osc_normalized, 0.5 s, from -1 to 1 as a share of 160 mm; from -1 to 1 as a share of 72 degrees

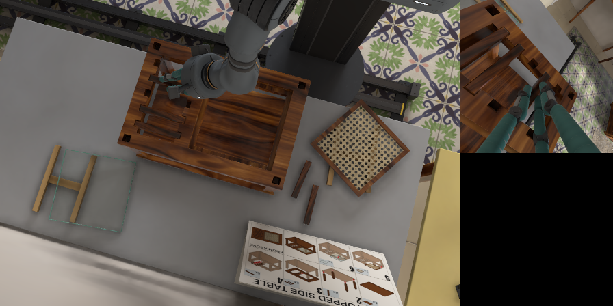R 436 -426 262, -1 -62 -78, -2 -78 62, 21. Base. Camera 735 -178 1350, -15 -4 -99, -27 96 0

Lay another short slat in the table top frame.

[-0.002, -0.001, 0.000, 0.000, 0.000, 0.000, 0.43, 0.000, 0.000, 0.000]
